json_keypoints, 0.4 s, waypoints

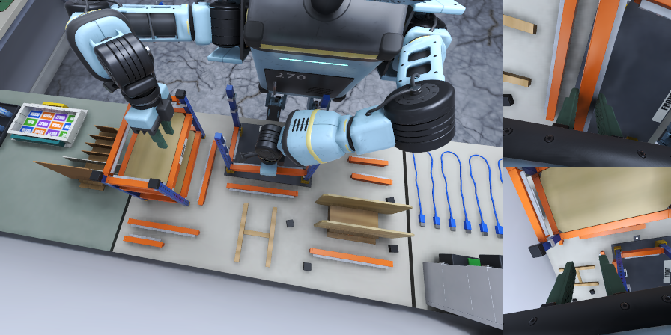R 405 -338 329, 21 0 -98, -98 -2 -21, 36. L 363 -78 93, -1 -1 -100, -100 -8 1, 25. Base. Camera 627 -52 834, -33 -11 -94, -18 98 -5
{"right": {"points": [380.5, -338.3, 446.9, 432.6, -337.3, 335.3, 378.2, -338.2, 323.7]}, "left": {"points": [363.7, -76.8, 212.6, 340.5, -79.6, 92.7, 385.5, -75.8, 92.5]}, "base": [0.0, 0.0, 0.000]}

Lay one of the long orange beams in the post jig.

{"right": {"points": [380.2, -337.8, 447.0, 432.4, -336.9, 335.5, 378.0, -337.7, 323.9]}, "left": {"points": [355.5, -77.0, 213.3, 344.7, -78.0, 93.4, 364.7, -77.6, 93.3]}, "base": [-0.1, -0.1, 0.000]}
